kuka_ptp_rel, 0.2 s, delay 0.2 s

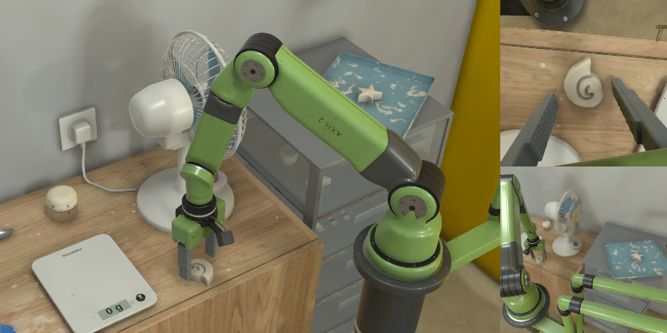R joints -36 53 112 -4 18 11, 306 220 28, 0 0 -100, -34 94 0, 70. Camera -658 848 1205, 62 -47 -63, -57 -82 5

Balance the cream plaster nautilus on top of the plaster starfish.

PTP_REL {A1 -0.01, A2 0.50, A3 -0.14, A4 0.12, A5 -0.42, A6 0.11}
